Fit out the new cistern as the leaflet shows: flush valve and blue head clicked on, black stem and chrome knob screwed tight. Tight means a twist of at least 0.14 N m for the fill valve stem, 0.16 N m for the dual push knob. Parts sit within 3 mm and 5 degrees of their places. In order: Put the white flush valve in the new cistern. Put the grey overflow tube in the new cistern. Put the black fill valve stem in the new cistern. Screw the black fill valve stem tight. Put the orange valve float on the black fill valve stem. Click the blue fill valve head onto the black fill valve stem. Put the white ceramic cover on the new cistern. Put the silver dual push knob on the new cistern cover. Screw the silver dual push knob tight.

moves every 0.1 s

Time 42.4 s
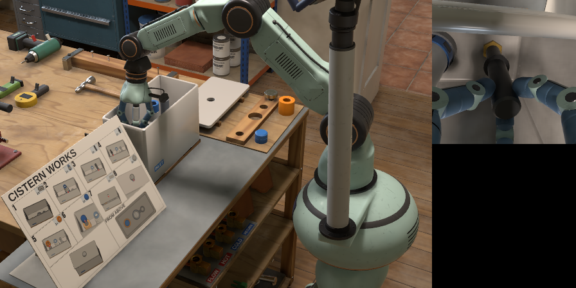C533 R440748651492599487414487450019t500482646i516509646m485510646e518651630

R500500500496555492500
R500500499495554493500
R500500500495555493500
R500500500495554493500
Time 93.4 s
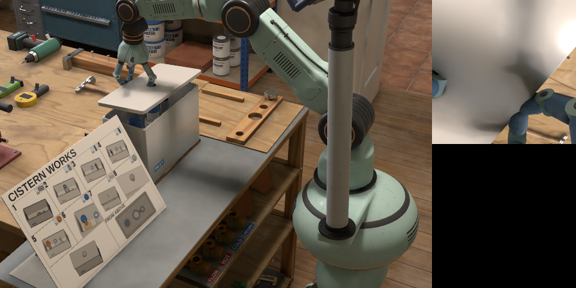C533 R437727679492599505413490548047t500447646i506520639m494520639e519654636

hold
hold
R502495499498500496500
hold
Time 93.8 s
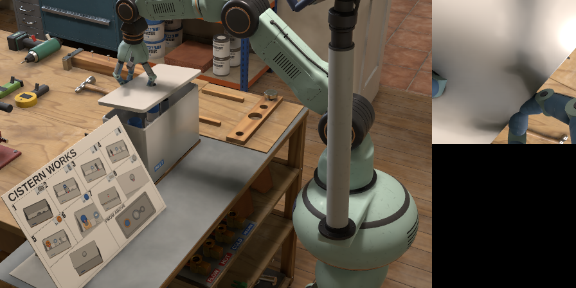C533 R437727679492600505413491548047t500447646i506520639m494520639e519654636

R502498499499500495500
R503503499500500494500
R503506499501500494500
R503506499502500494500
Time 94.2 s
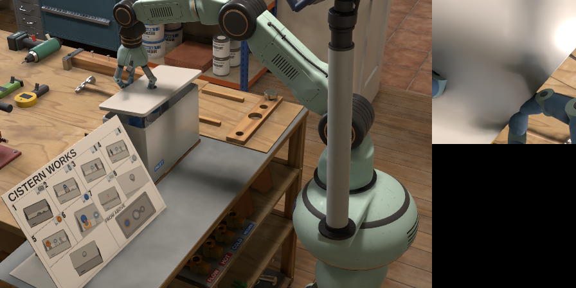C533 R437730679496600508412493548047t500447646i506520639m494520639e517656636

R503506499502500494500
R502506499
R501505499
R499504500
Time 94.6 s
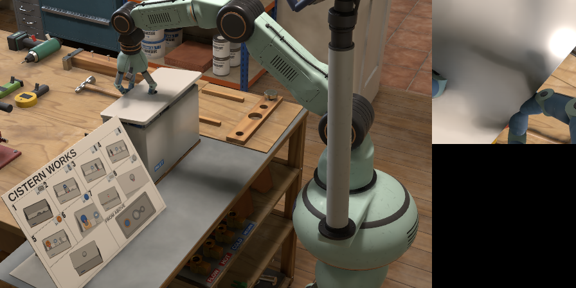C533 R437734679499600510412494548047t500447646i506520639m494520639e516657636

R499506501500500500500t500524497i488487491m512487491
Rt500501500i499500500m501500500
Rt500498500i502501500m498501500
Rt500497500i503501501m496501501
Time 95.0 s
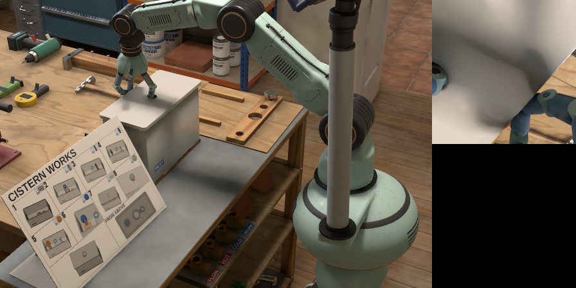C533 R437735679497599511413492548053t500443646i507522639m493522639e516657636

Rt500492500i517506504m482507504
Rt500482500i542514506m458514506
Ri546514504m456513505
Rt500494500i530506502m471505502
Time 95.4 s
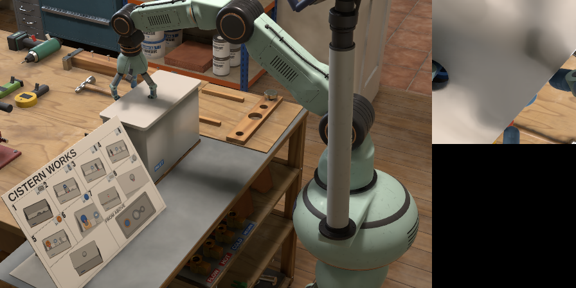C533 R437735680498599510412494548106t500431647i546534646m455534646e515658636

Rt500501499i512498500m488498500
hold
Rm500497501
hold
Rt500502501
Rt500502501m500499500
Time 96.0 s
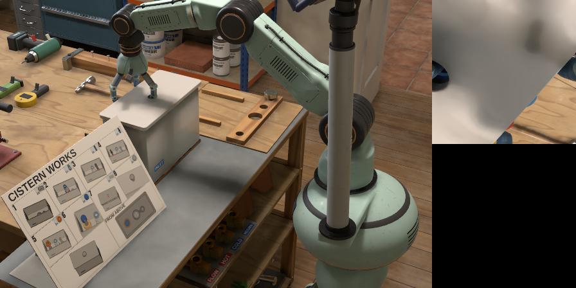C533 R437736679499600510412494548108t500433646i552530646m449530647e515658636

Rt500503501
R499493500t500505500
R499481500t500506500
R504471503500499500500t500513500i489493501m510494500
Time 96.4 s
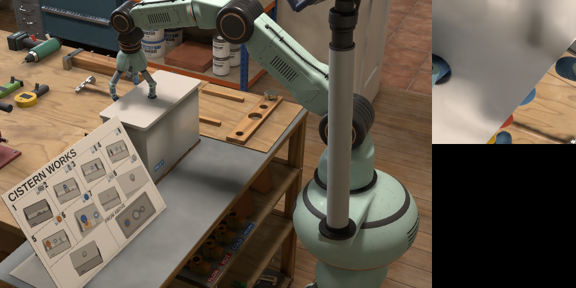C533 R437732679499600510412494548104t500438647i552530646m449529647e515658636

R513468508500496499500t500512500
R524473516499491498500t500510500i489493500m510494500
R535485525499487498500t500506500i490494500m510494500
R542495530499485498500t500504500i496498500m504498500
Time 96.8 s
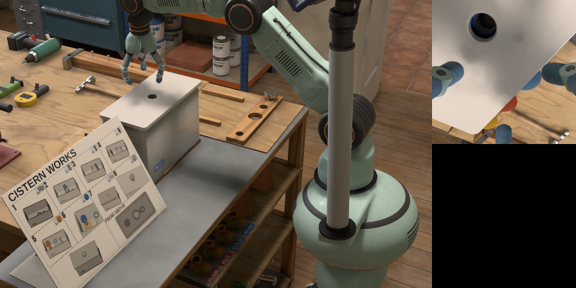C533 R446721686499600509407496537078t500451647i540523647m460523647e522651637

R544500531499484498500t500505500i496498500m504498500
R544501531499484498500t500504500i497498500m503498500
R544502531499484497500t500505500
R544502531500484497500t500502500i499499500m501500500
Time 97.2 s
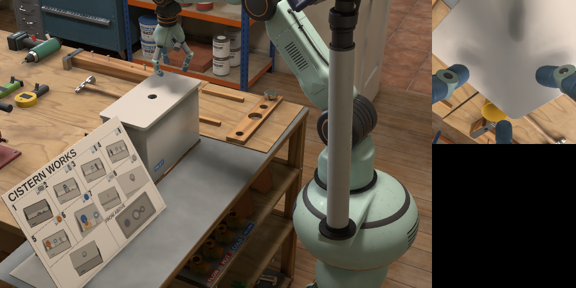C533 R466722700499600507401498513068t500456647i535520647m464520647e533645641

R543501530500484498500t500510498i488493497m512493497
R543502530499484498500t500503500i499500500m501500500
R543505530499484498500t500510498i489494497m511494497
R543510531499484498500t500498501i505503501m495503501
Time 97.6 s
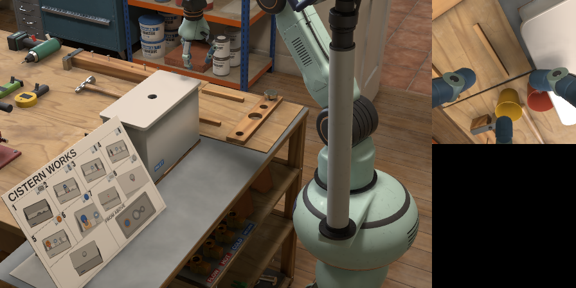C533 R484723713500600506401501489055t500463646i530517646m470518646e541642646

R542515530499485498500
R540520528499486498500t500495501
R538525526500486498500
R537528525500486499500
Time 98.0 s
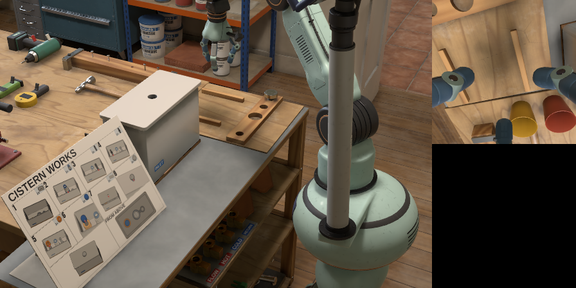C533 R502731725501600505405502467062t500460647i534520646m466520646e547643652

R537530526499486499500
R536529526499487499500
R536529525500487499500
R536529525500487499500
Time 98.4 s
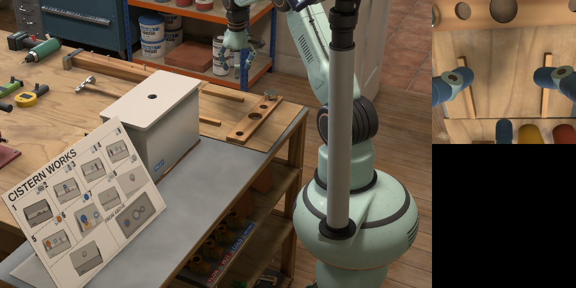C533 R518744736501600504414503449063t500460647i534520646m466520646e551648661

R536530525500487499500
R536529525499487499500
R536529526499486499500
R535529525500487499500
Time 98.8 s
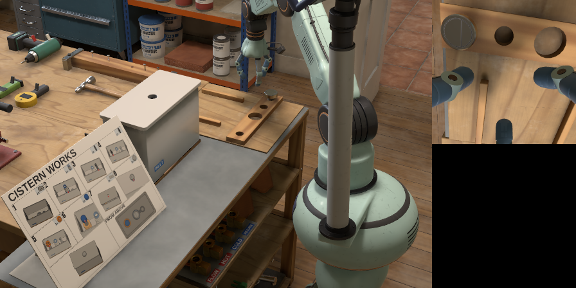C533 R534757748501600502427503432063t500460647i534520646m466520646e556657672

R534528524500488499500
R530524520500489500500
R523518515500491500500
R513511509500495499500
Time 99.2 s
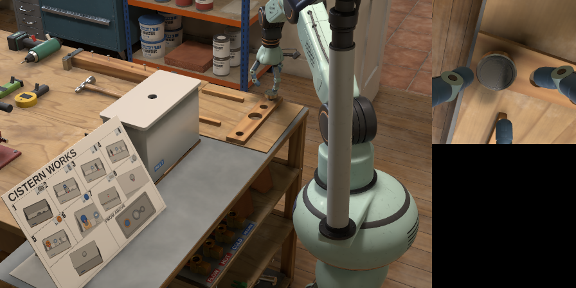C533 R546767756501600502439502421063t500460647i534520646m466520646e562665680

R505505504
hold
R500499500
hold
R500504500500500501500
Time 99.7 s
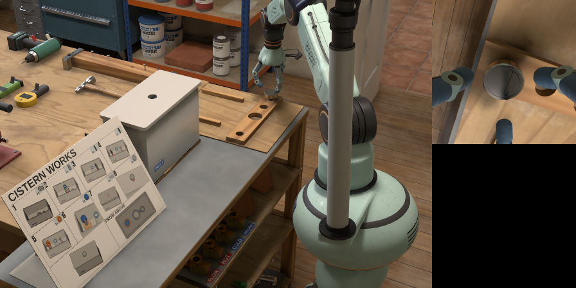C533 R548769757502600502440503420063t500460647i534520646m466520646e562667681

R499513501499500502500
R500519501498500502500
R500519501
R500513500
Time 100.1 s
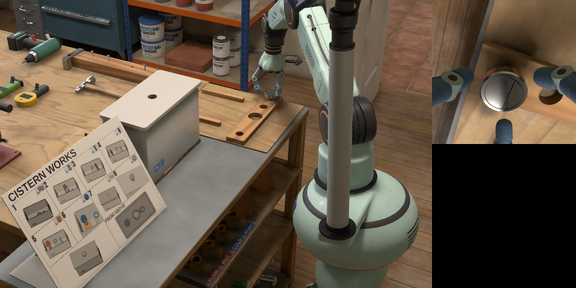C533 R548775758500600500440500420063t500460647i534520646m466520646e562671683

hold
hold
hold
Rt500505500i496498500m504498500
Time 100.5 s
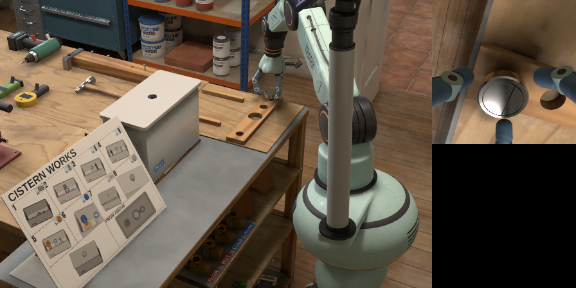C533 R548777758500600500440500420063t500460647i534520646m466520646e562671683

hold
Rt500505500i496498500m504498500
Rt500505500i496497500m504497500
Rt500505500i496497500m504497500
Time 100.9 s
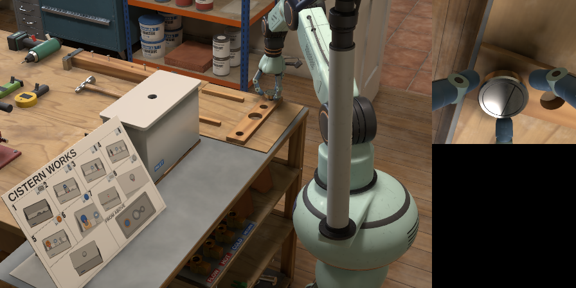C533 R548777758500600500440500420051t500467647i529517646m471517646e562671683

Rt500505500i496497500
Rt500505500i496498500m504498500
Rt500505500i496498500m504498500
Rt500499500i499500500m499500500
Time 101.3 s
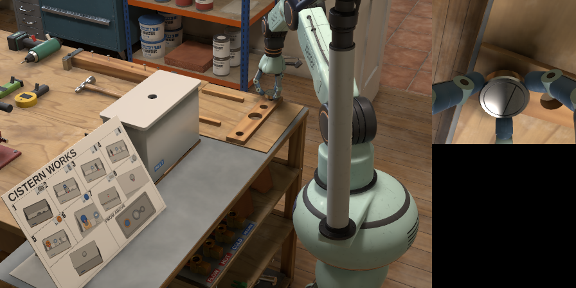C533 R548777758500600500440500420044t500471647i526515647m473516647e562671683

Rt500503499i496498499m504497499
Rt500507497i492495497m509495497
Rt500511496i489493495m512493495
Ri489494496
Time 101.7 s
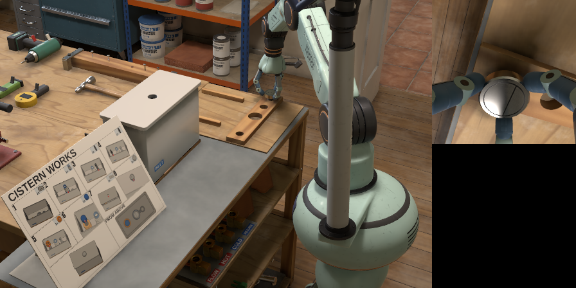C533 R548777758500600500440500420042t500472646i525514646m474515646e562671683

Rt500509497
R500500500
Rm511494496
hold
R500493500
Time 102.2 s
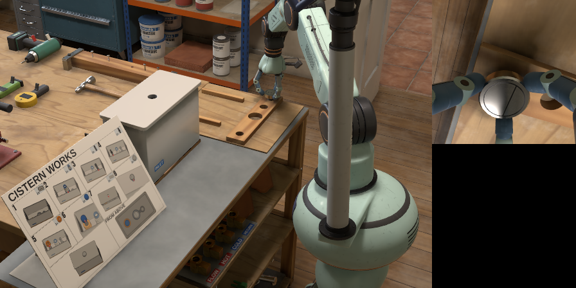C533 R548777758500600500440500420042t500472646i525514646m474515646e562671683

R500481500
R496471496
R488465489
R478463481
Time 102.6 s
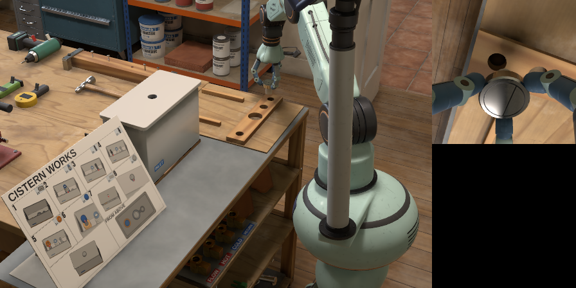C533 R544764755500600501440500420042t500472646i525514646m474515646e562664679

R472466475
R468469472
R466471470
R466472470
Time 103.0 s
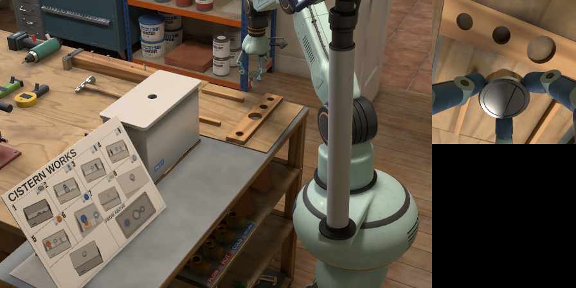C533 R530750742500600501440500420042t500472646i525514646m474515646e557653668

R467472470500501500500
R467473470
R466473470
R466473470
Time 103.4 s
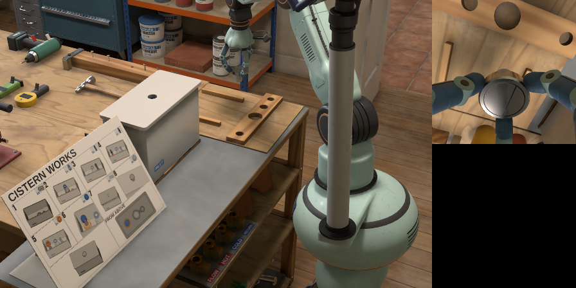C533 R516738729500600501439501421042t500472646i525514646m474515646e552644657

R466472470
R467473471
R466472470
R466472470499501500500
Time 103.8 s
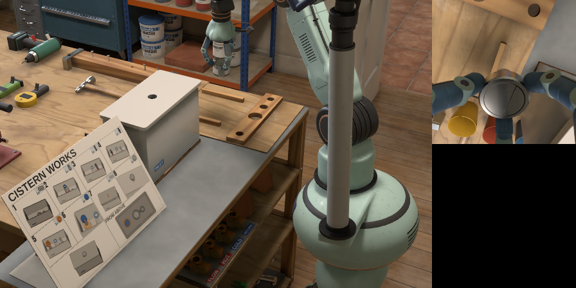C533 R501726716500600501439501421042t500472646i525514646m474515646e549639648

R466474470
R465477469
R464480468
R462483467
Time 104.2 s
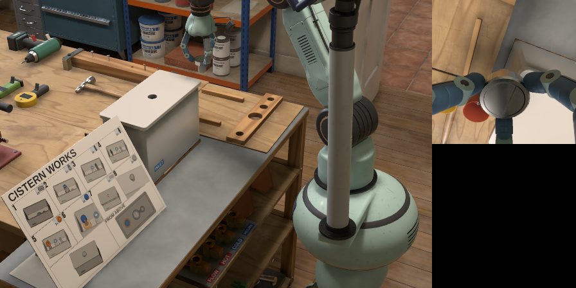C533 R486717702500600501438501421042t500472646i525514646m474515646e545637641

R461488466
R460492466500501501500
R461493466
R461494465
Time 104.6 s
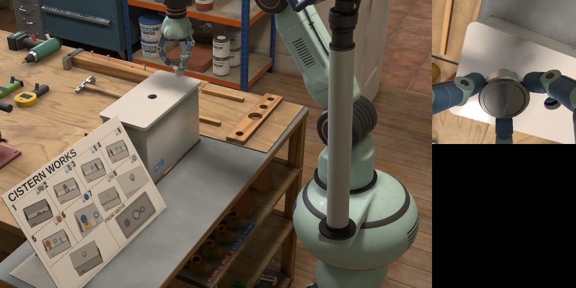C533 R469713687500600501438501422042t500472646i525514646m474515646e539638635

R461495465
R462498466
R464501468
R473508476
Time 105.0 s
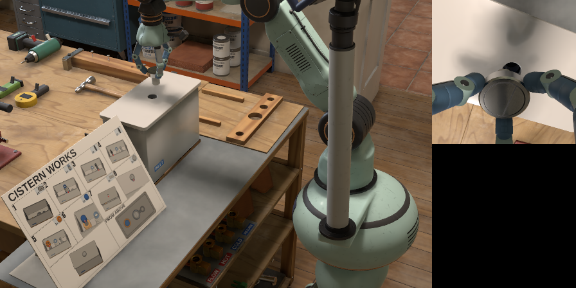C533 R453712672500600501438501422042t500472646i525514646m474515646e530642632

R488516489
R498517498
hold
hold
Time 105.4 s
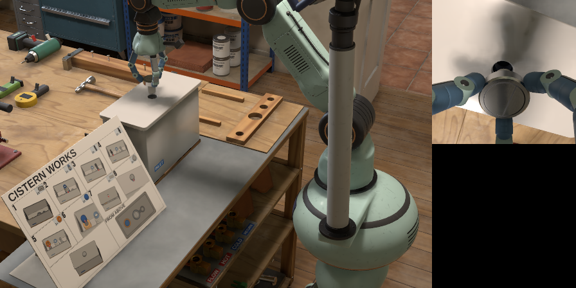C533 R451718671500600501438500422042t500472646i525514646m474515646e528644631

hold
hold
R499506501499500499500
R499513502t500508498i489494496m510493497
R499516501499500499500
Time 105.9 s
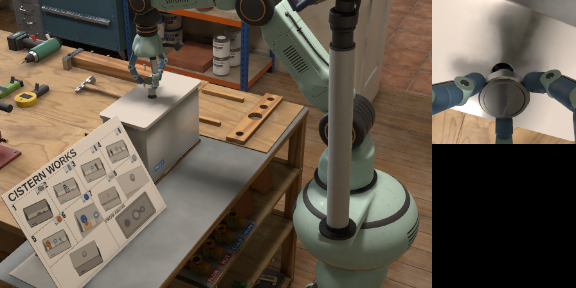C533 R451720671501600500438500422042t500472646i525514646m474515646e527645632

R500515500
R500513500
R500511500
R500510500
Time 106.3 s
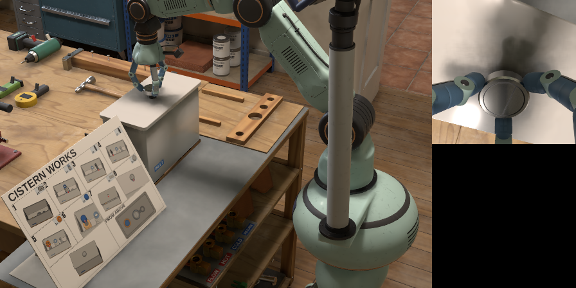C533 R451726672501600499438500422042t500471647i525514646m473515646e526646633

R500509500
hold
hold
hold
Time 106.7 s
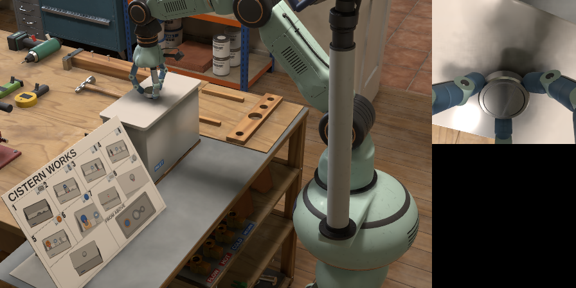C533 R451727672501600499438500422042t500471647i525514646m473515646e526646633

R500503500500522500500
R499502499500544499500
R499502499500552499500
R499502500500552499500
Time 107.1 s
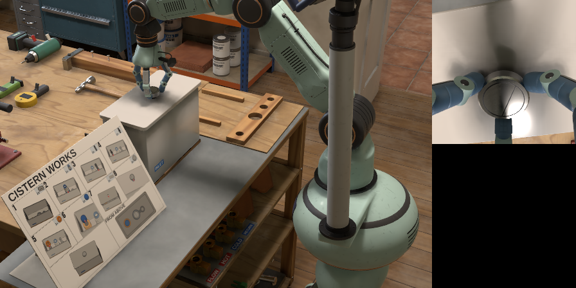C533 R451727671501600499404501471042t500471647i525514646m474515646e525646633

R499502500501552500500
R499502499501552500500
R499502499500553500500
R499502500500553499500
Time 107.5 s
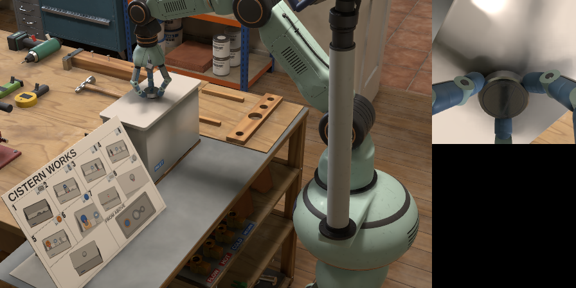C533 R451727671501600499411501546042t500471647i525514646m473515646e525646633

R499502500501552499500
R499502500501553500500
R499502500500552500500
R499502500500553500500
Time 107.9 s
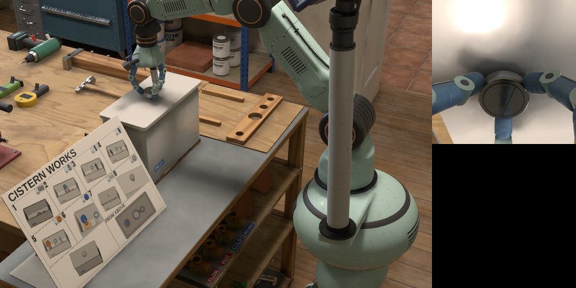C533 R451728671501600499469501595042t500471647i525514646m473515646e525647633

R499502500501553499500
R499502500501553499500t500509497i491494497m511495496
R499502501501553500500
R499502501501553500500
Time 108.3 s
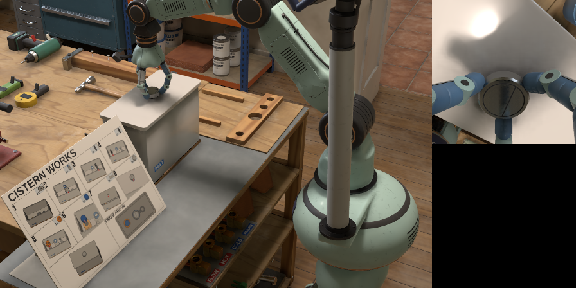C533 R450728672501600499546500589042t500472647i525514646m473515646e525647633

R500502501500553500500
R500502501500552500500
R500502501501552499500
R500502501501553499500
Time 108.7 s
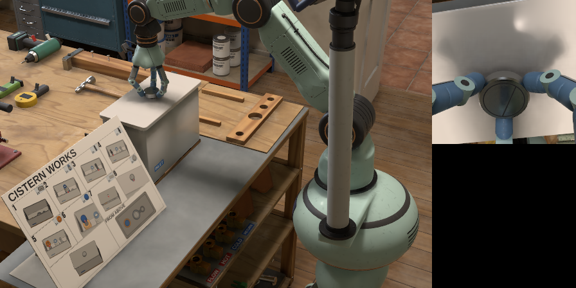C533 R451728672501600499595500532042t500472646i525514646m474515646e525647633

R500502501501552499500
R500502501500549499500t500506498i492496497m508495497
R500502500500531500500t500502499i497499499m503498499
R500502500500508500500t500499500i501500500m499500500
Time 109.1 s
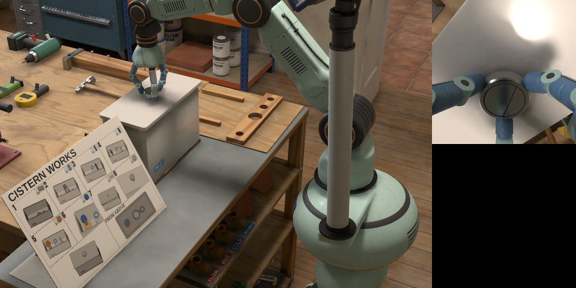C533 R451728672500600499597499477043t500471646i525515646m473516646e525647633

R500502500500480500500t500496500i503501500m497501500
R499502500499457500500t500496500i503502500m497502500
R500500500499446500500m498502500
R500499499499444500500t500498500i502501500m500501500
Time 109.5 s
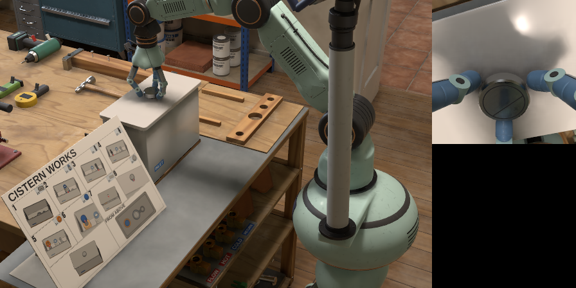C533 R451728672501600499592500538051t500467646i528516646m470518646e525647633

R500499499499445501500t500498500
R500500499499445501500
R500500500499445500500i501501500
R500500500500445500500
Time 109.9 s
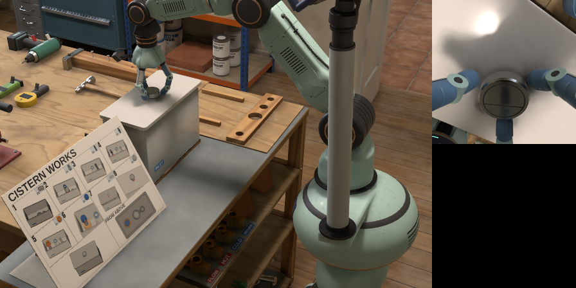C533 R451728672501600499534501594052t500466646i530517646m471518646e525647633

R500500500499445501500
R501500500499445501500
R501500500499444500500
R500500500499444500500
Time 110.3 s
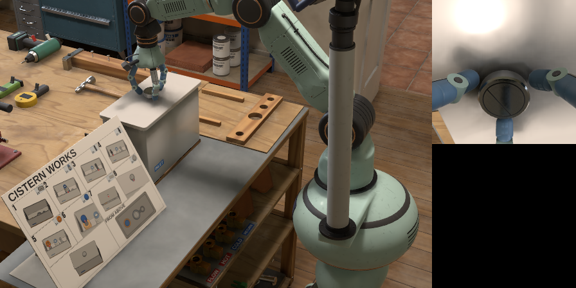C533 R451728672501600499454502589053t500465646i530517646m471518646e525647633

R499500500499444500500
R500500500499445500500
R500500500499445501500
R500500500499445501500
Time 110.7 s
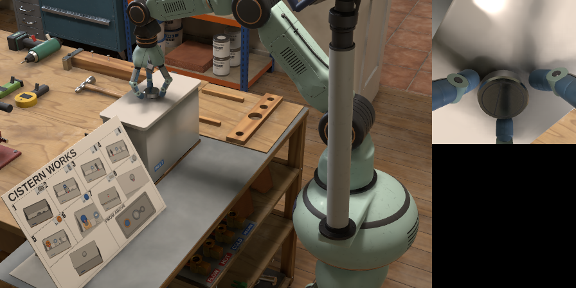C533 R451728672501600499403501526053t500465646i530517646m471518646e525647633

R500499500499445500500
R500499500500445500500
R500500500500444501500
R500500500499445500500
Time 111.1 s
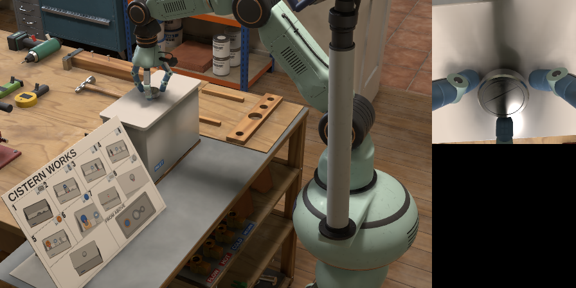C533 R451728672501600499416500446053t500465646i530517646m471518646e525646633

R500500500499445500500
R500500500499445500500
R500500500499445501500
R500500500499445501500
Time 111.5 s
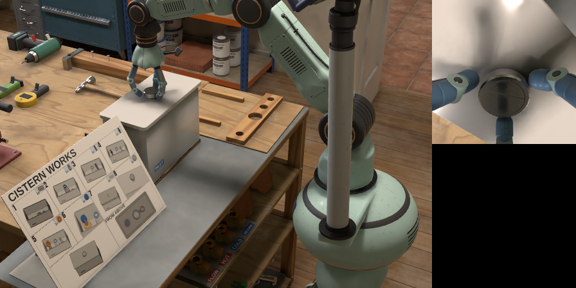C533 R451728672501600499483499402053t500465646i530517646m471518646e525647633

R500500500500444500500
R500500500500445500500t500505500i496498500m504497500
R500500500499445500500
R500500500499449501500
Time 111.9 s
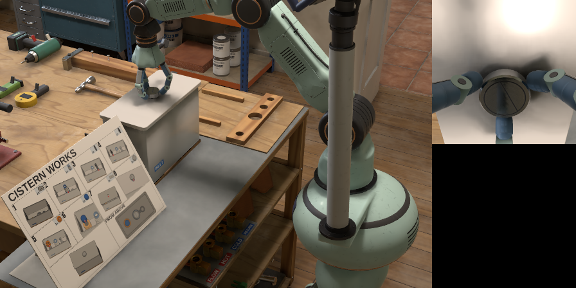C533 R451728672501600499560498420046t500469646i527516646m473516647e525647633

R500500500499467501500t500505500i496498500m504497500
R500499500500488500500t500501500i499499500m502499500
R500500500t500504499i494495498m506497498
Rt500507497i491493496m511495496
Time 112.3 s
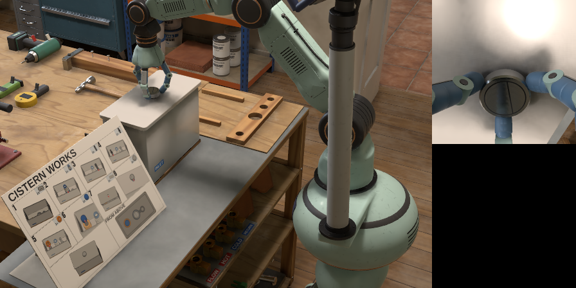C533 R451728672501600499574499433044t500471647i526516646m474514647e525647633

R500500500500504500500t500509497i489492496m512494496
R500500500500523500500t500508497m511495496
R500500500501544500500i490493496
R500500501501553500500
